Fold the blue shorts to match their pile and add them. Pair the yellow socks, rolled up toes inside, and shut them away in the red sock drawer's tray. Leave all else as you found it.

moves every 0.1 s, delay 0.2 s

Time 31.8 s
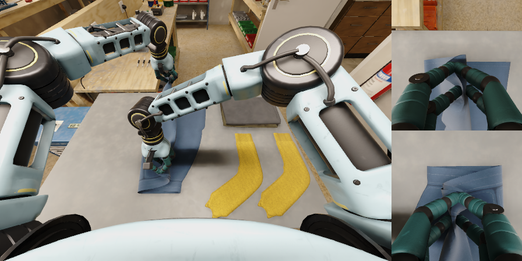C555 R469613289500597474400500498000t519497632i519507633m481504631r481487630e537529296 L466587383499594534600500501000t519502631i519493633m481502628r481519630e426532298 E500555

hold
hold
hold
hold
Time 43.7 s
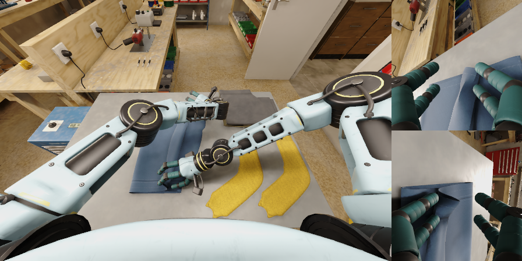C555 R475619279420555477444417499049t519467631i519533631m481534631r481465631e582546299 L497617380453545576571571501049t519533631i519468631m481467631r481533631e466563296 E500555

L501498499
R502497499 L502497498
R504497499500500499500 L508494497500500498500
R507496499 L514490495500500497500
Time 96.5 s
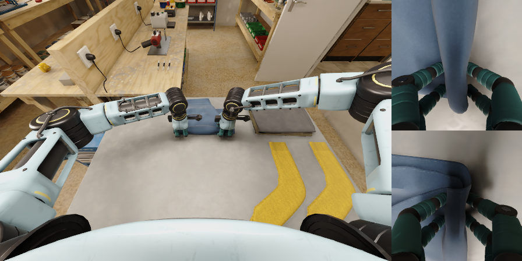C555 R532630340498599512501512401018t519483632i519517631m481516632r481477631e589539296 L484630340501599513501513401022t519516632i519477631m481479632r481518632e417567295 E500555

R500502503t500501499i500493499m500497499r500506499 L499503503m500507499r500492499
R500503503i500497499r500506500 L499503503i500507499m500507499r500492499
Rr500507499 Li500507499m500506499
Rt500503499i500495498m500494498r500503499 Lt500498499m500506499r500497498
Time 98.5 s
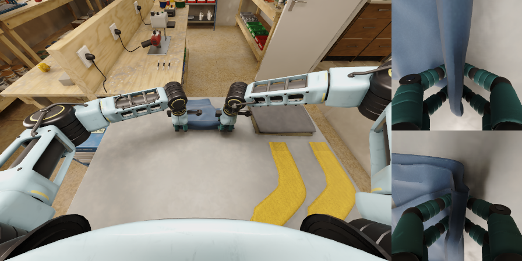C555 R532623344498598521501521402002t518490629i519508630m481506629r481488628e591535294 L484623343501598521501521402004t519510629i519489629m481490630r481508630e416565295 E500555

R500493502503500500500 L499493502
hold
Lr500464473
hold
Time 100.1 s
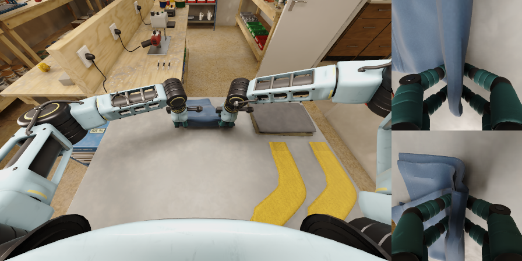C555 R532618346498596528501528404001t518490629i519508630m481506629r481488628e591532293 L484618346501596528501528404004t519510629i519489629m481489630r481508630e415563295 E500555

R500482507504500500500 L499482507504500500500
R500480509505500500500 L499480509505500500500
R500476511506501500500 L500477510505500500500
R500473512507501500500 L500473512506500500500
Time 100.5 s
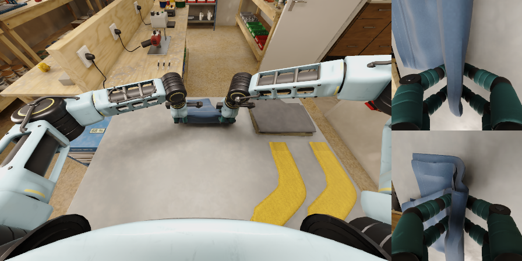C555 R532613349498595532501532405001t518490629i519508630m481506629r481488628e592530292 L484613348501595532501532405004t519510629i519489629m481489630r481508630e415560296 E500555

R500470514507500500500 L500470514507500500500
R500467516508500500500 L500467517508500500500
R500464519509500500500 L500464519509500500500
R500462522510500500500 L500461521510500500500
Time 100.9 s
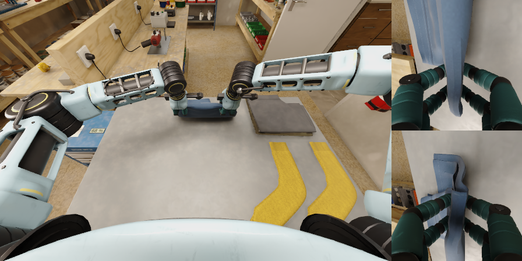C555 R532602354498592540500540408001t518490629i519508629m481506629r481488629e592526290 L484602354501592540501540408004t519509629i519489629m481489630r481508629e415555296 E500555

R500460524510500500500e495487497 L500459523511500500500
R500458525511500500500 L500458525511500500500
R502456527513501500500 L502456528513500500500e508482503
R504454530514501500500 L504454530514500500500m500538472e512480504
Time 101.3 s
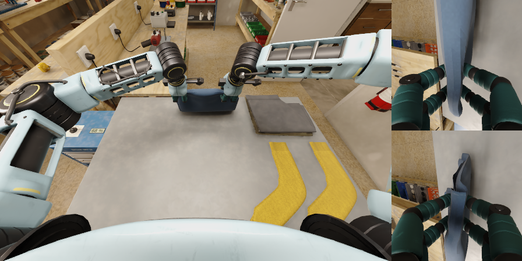C555 R532590362498587549500549413001t518490629i519508629m481506629r481487629e592523289 L484590361501587549501549413004t519509629i519489629m481489630r481507629e416552297 E500555

R508455532515500500500 L508455531515500500500e515480504
R512457532515500500500 L511457531515500500500
R515464529515500500500r500534477 L515463529515500499500
R516471526514501500500 L516471527515500499500
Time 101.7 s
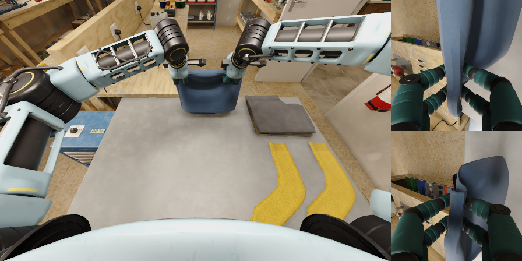C555 R534575373498578562500562422001t518490629i519508629m481506629r481487629e591519288 L486575373500578562501562422004t519509629i519489629m481489631r481507629e420545298 E500555

R519481522513501500500 L519480523513500500500
R521487520512500500500 L521487519512500500500
R524492516510500500500 L524492516511500500500
R526493513509500500500 L526494513510500500500
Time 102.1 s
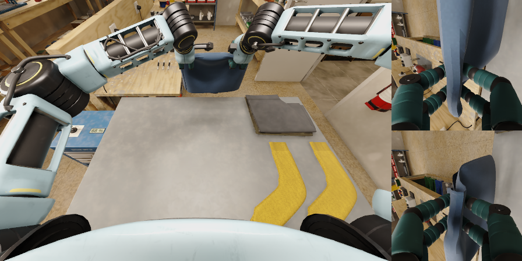C555 R541565384498566575499575434001t518490629i519507629m481505629r481487629e593519286 L492565384500567575501575433004t519509629i519489629m481489631r481507629e430541300 E500555

R526495511508500500500e511505495 L527496510508501500500
R526496509507500500500e511505495 L526497508507501500500
R523497507506500500500e510505495 L523498507507500499500
R521498505506501500500e509505496 L520499506506500499500
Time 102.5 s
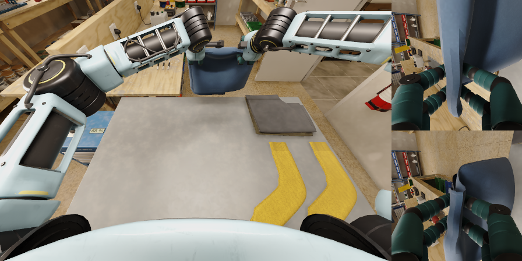C555 R549563389498560580499580440001t518490629i519507629m481505629r481487629e596521285 L500563388500560580501580440004t519509628i519489629m481489631r481507629e436541301 E500555

R518498504505501500500 L518500504505500500500
R515498504504500500500 L515500503504500500500
R510499502 L510500501
hold
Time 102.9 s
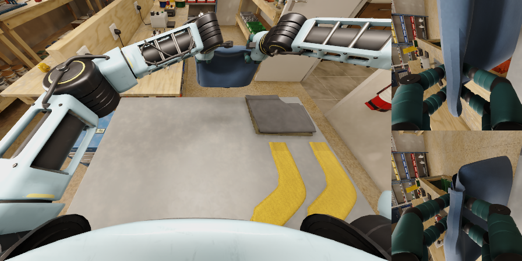C555 R556563391498555584499584445001t518490629i519507629m481505629r481487629e600522282 L508563391500555584501584445004t519509628i519489629m481489631r481507629e444542301 E500555

hold
hold
R499498498501500500500
L499499498
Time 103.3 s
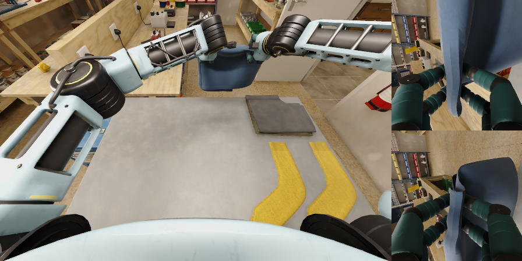C555 R558563392498554584499584446001t518490629i519507629m481505629r481487629e601523282 L510563392500553585502585447004t519509628i519489629m481489631r481507629e447542301 E500555

hold
hold
hold
hold
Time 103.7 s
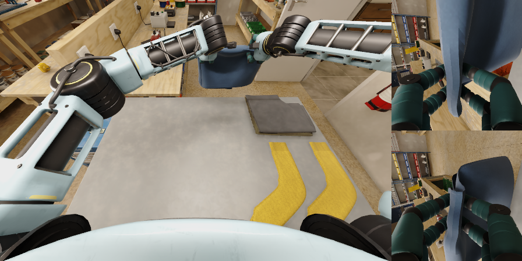C555 R558563392498553585499585447001t518490629i519507629m481505629r481487629e602523282 L510563391500553585501585447004t519509628i519489629m481489631r481507629e447542301 E500555

hold
L498499498
hold
hold
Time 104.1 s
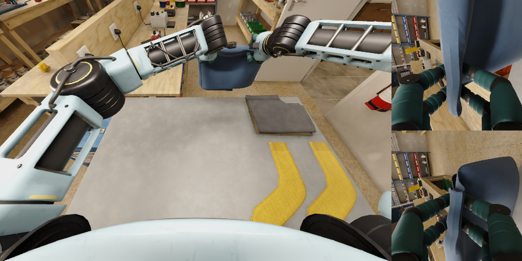C555 R558563392498553585499585447001t518490629i519507629m481505629r481487629e602523282 L510563391500553585501585447004t519509628i519489629m481489631r481507629e447542301 E500555

hold
hold
hold
hold
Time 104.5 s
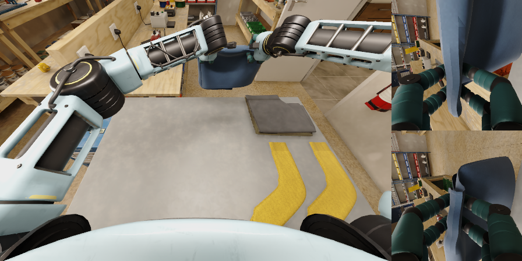C555 R558563392498553585499585447001t518490629i519507629m481505629r481487629e602523282 L510563391500553585501585447004t519509628i519489629m481489631r481507629e447542301 E500555

hold
hold
hold
hold
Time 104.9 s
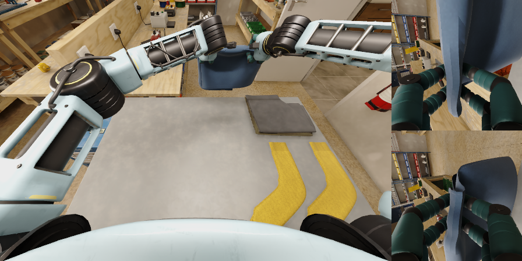C555 R558563392498553585499585447001t518490629i519507629m481505629r481487629e602523282 L510563391500553585502585447004t519509628i519489629m481489631r481507629e447542301 E500555

hold
hold
hold
hold
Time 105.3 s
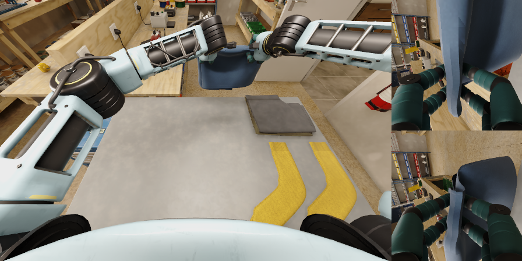C555 R558563392498553585499585447001t518490629i519507629m481505629r481487629e602523282 L510563391500553585502585447004t519509628i519489629m481489631r481507629e447542301 E500555

hold
hold
hold
hold
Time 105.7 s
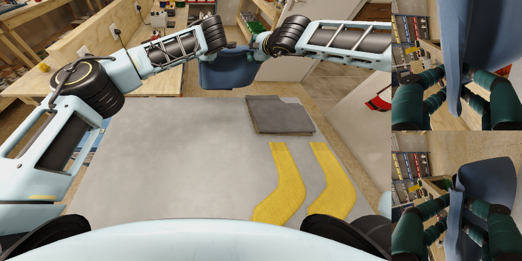C555 R558563392498553585499585447001t518490629i519507629m481505629r481487629e602523282 L510563391500553585502585447004t519509628i519489629m481489631r481507629e447542301 E500555

hold
hold
hold
hold
hold
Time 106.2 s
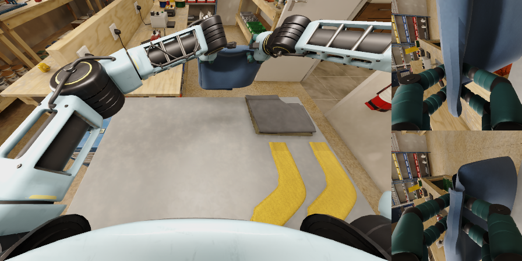C555 R558563392498553585499585447001t518490629i519507629m481505629r481487629e602523282 L510563391500553585502585447004t519509628i519489629m481489631r481507629e447542301 E500555

hold
hold
hold
hold
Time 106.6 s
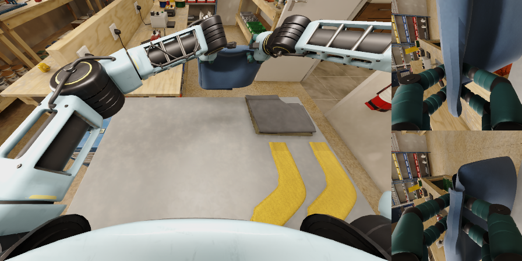C555 R558563392498553585499585447001t518490629i519507629m481505629r481487629e602523282 L510563391500553585502585447004t519509628i519489629m481489631r481507629e447542301 E500555

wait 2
B500496500
B500487500
B501476500
B502466500
R505500499 B503458500
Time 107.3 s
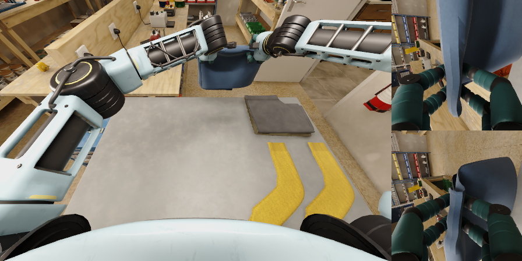C555 R559562392498553585499585447001t518490629i519507629m481505629r481487629e602523282 L510563391500553585502585447004t519509628i519489629m481489631r481507629e447542301 E500555

B503451500
B504446500
B504442501
B504440501
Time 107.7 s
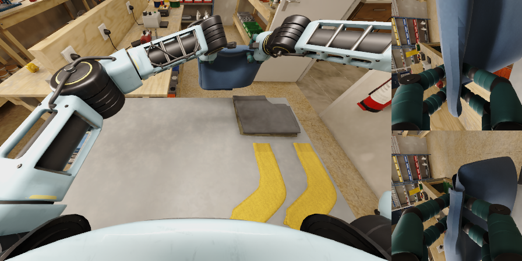C555 R558563392498553585499585447001t518490629i519507629m481505629r481487629e599523281 L510563391500553585502584447004t519509628i519489629m481489631r481507629e444542301 E500555

B504440500
B504442500
B503446500
B503451500
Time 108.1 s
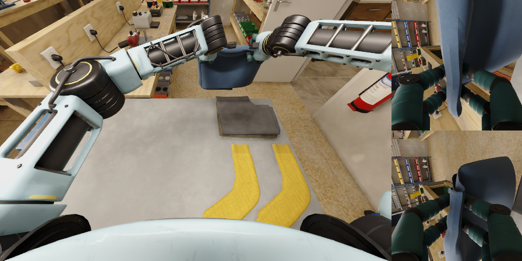C555 R558563392498553585499585447001t518490629i519507629m481505629r481487629e598523281 L510563391500553585501585447004t519509628i519489629m481489631r481507629e443542301 E500555

B502458500
B502466500
B502476500
B501486500
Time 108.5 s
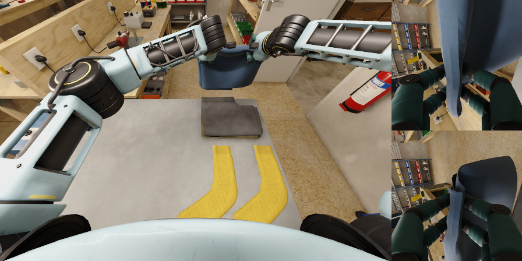C555 R558563392498553585499585447001t518490629i519507629m481505629r481487629e599523282 L509563391500553585501585447004t519509628i519489629m481489631r481507629e444542301 E500555

hold
hold
hold
hold
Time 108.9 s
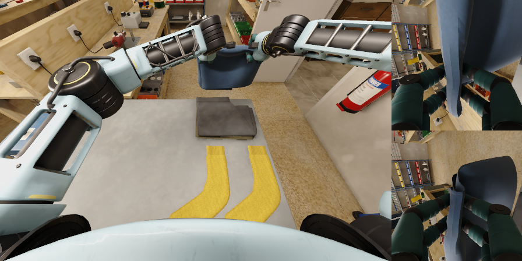C555 R557563392498553585499585447001t518490629i519507629m481505629r481487629e601523282 L509563391500553585502585447004t519509628i519489629m481489631r481507629e445542301 E500555

hold
hold
hold
hold
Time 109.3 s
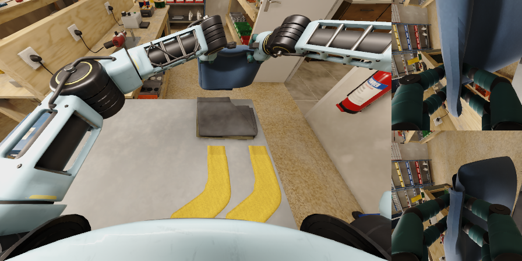C555 R558563392498553585499585447001t518490629i519507629m481505629r481487629e601523282 L510563391500553585501585447004t519509628i519489629m481489631r481507629e447542301 E500555

hold
hold
hold
hold
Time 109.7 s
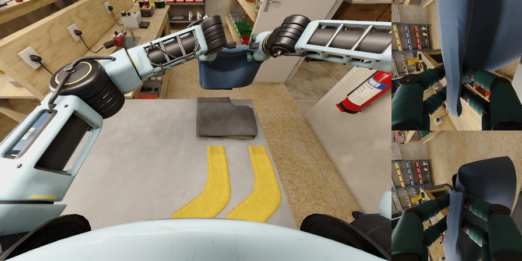C555 R558563392498553585499585447001t518490629i519507629m481505629r481487629e602523282 L510563391500553585502585447004t519509628i519489629m481489631r481507629e447542301 E500555

hold
hold
hold
hold
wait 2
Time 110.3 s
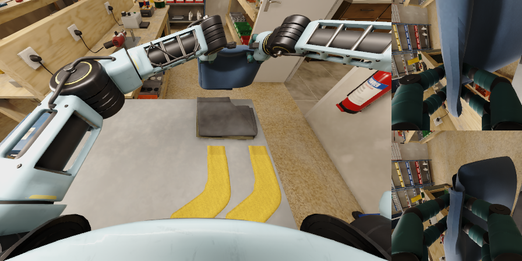C555 R558563392498553585499585447001t518490629i519507629m481505629r481487629e602523282 L510563391500553585502585447004t519509628i519489629m481489631r481507629e447542301 E500555

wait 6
R500502498500500500500 L499503498
R500506498499500500500 L500506498499500500500
R500510497 L500510497
R500512497498500500500 L500511497498500500500
R501513496498500500500 L500513496498500499500
R501514495498500500500 L500514495497500499500
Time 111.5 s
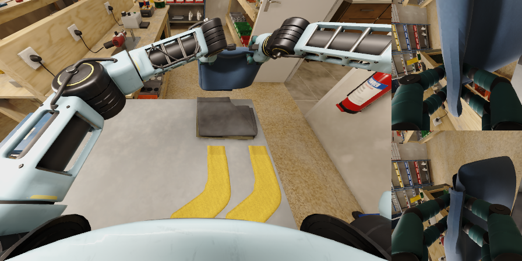C555 R559565392498554584499584446001t518490629i519507629m481505629r481487629e602524282 L510565391500554584501584446004t519509628i519489629m481489631r481507629e447544301 E500555

R501515493498500500500e503511503 L500516494
R500517492497501500500e503512503 L500517493497500500500
R500519491497501499500 L500519491497500500500
R500520489497500500500 L499521489496501500500
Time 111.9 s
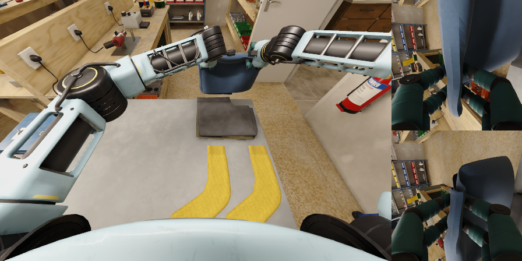C555 R559571390498557582499582443001t518490629i519507629m481505629r481487629e603527282 L511571390500557582502582443004t519509628i519489629m481489631r481507629e447546301 E500555

R499522484496500500500 L499522485496501500500
R499522480496500500500 L498522480496500500500
R499523475496500500500 L499524475496500500500
R499524473496500500500 L499524473496500500500e490509500
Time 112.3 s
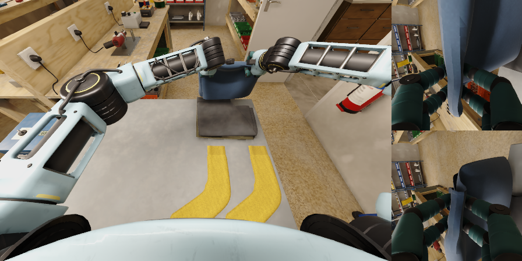C555 R559577387498560580499580440001t518490629i519507629m481505629r481487629e604529282 L511578387501560580502580440004t519509628i519489629m481489631r481507629e445548302 E500555

R499526471 L498526471496500500500e489508500
R499527471497500500500 L499526471
R499527470 L498528470497500500500
R499527470498500500500e512516491 L499527470
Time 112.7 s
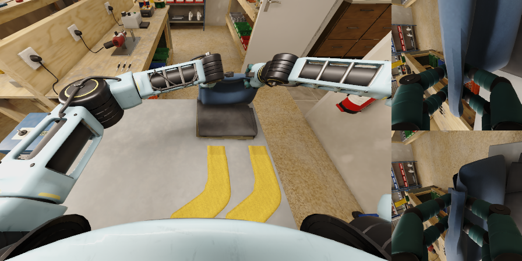C555 R559586379499563577499577437001t518490629i519507629m481505629r481487629e608532279 L511586378501563577502577437004t519509628i519489629m481489631r481507629e441552302 E500555

R499527469498499500500e511516491 L498527469
R499526469498500500500e510514491 L499526470498500500500
R499525470498500500500e508512492 L499526470
R499524471498500500500 L499525471498499500500
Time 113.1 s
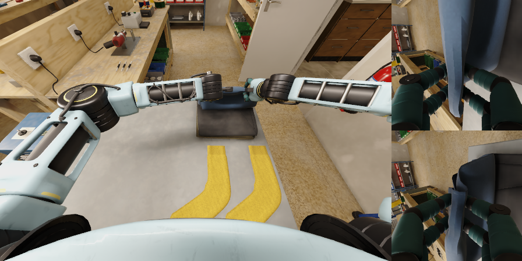C555 R560596368499565576499576435001t518490629i519507629m481505629r481487629e613537276 L511596368501565576501576435004t519509628i519489629m481489631r481507629e438556302 E500555

R499523473 L499523472498500500500
R499521474498500500500 L499522474498500500500
R499520476e508516491 L499520476498500500500
R499518478 L498518478
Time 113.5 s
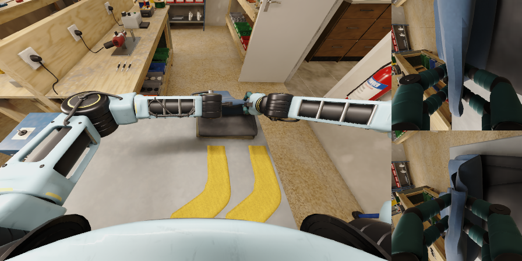C555 R560605359498567574499574433001t518490629i519507629m481505629r481487629e616541272 L511605358501566575502575434004t519509628i519489629m481489631r481507629e436560301 E500555

R499516480499500500500 L498516480498500500500
R499514481 L499514482
R499512484499500500500 L499512484
R499511485 L499511485499500500500
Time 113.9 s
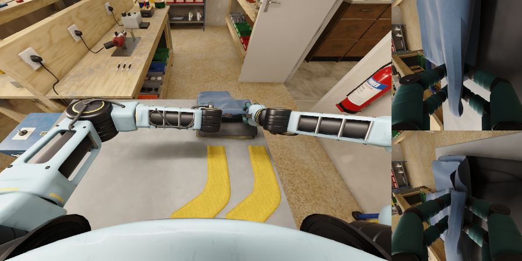C555 R560613350499568573499573432001t518490629i519507629m481505629r481487629e619547269 L511613350501568573502573432004t519509628i519489629m481489631r481507629e435565300 E500555

R499510487499500500500 L499509487
R499508488 L499509488
R499507490499500500500 L499507490499500500500
R499506491 L499506491
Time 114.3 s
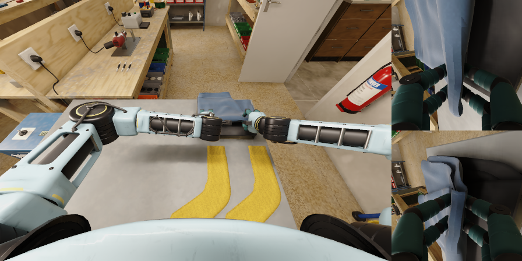C555 R560617346499568573499573431001t518490629i519507629m481505629r481487629e619549268 L511617345501569573501573431004t519509628i519489629m481489631r481507629e435567300 E500555

L499503493
R499501496
L499500498
hold
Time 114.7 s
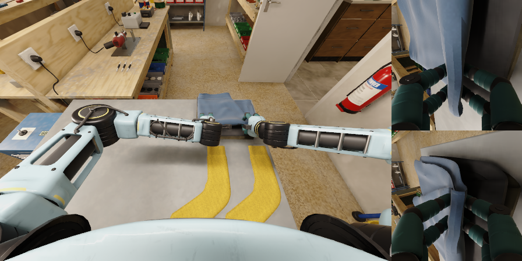C555 R560619343499569572499572431001t518490629i519507629m481505629r481487629e620550267 L511619342501569572501572431004t519509628i519489629m481489631r481507629e435569299 E500555

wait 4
R498499500
hold
hold
hold
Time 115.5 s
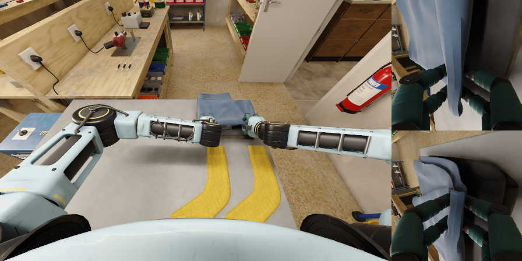C555 R560619343499569572499572431001t518490629i519507629m481505629r481487629e620550267 L511620342501569572501572431004t519509628i519489629m481489631r481507629e435569299 E500555

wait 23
Rt500520488i500469478m500471479r500531481 Lt500481489i500531479m500533476r500470478
R499499498499500500500t500503497i500490493m500492494r500512494 L499499498499500500500t500498498i500512494m500513492r500490493
Rt500483502i500517502m500519502r500487502 L499499497t500519502i500486501m500486500r500518501e499497501
R499498497t500475502i500528502m500529502r500478502 L499498497t500526503i500476502m500476501r500528502e499497501
Rt501474502i500531502m500531502r500475502 L499498497499500499500t500526502i500472502m500473501r500530502e500497501
R499498498499500500500t500487500i500518501m500521500r500484501 Lt500512500i500483501m500483500r500519500
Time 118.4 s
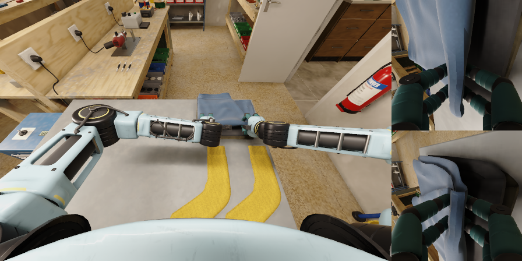C555 R559619343499570572499572430007t518486629i519509629m481510629r481486629e620550267 L511619342501570572501572430009t519514629i519488629m481487630r481510629e435568299 E500555

R499499498t500497500i500508500m500509500r500494500 L499500498499500500500t500508500i500494500m500494500r500508500
R499500498i500505500m500506500 L499501498t500506500r500506500
R499500498499499499500r500501500 L499501498499500500500
Rt500501500m500505500 L499500497499500500500r500506500
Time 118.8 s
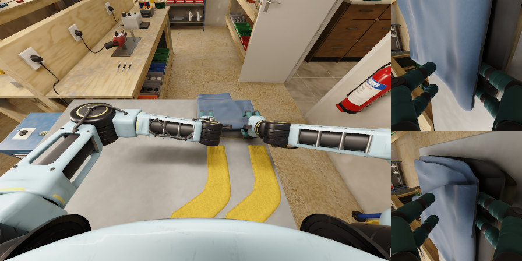C555 R559619342499570571499571430054t518463631i519534631m481534631r481464631e620549267 L511619342501570571502571430054t519534631i519464631m481464631r481533630e435567300 E500555

R500499497499500500500i500504500 Lt499506501r500506501
L499500497499500500500r500506501
R499499497499500500500 Lr500506501
R499499497 L499501497498500500500
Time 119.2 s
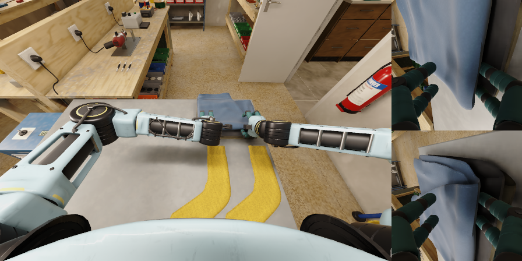C555 R559618342498571570500570429055t518464631i519535631m481536631r481464631e620549267 L511618341501571571502571429055t519535631i519464631m481464631r481534631e435567300 E500555

R499499495498500500500 L498501495498500500500
R499498492497500500500m500502501 L498500492497500500500t500504500r500506500
R499497489495500500500 L499499490496500500500
R499496487495500500500i500499500m500499500 L499499489496500500500t501504500
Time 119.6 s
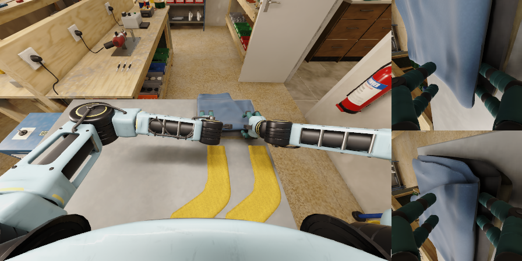C555 R559618341498572569499569428056t518464631i519537631m481537631r481464631e620549266 L511618341501572569502569428056t518536631i519464631m481464631r481535631e435567300 E500555

R499496486494500500500i500498500m500497500 L499499488495500500500
R499496485493500500500 L499498487495500500500t500497500i500505500m500505500r500496500
R499494484491500500500 L499496486494500500500t500489499i500514498m500514498r500486498
R499492483490500499500 L499494485493500500500t500482497i500524495m500524495r500473495
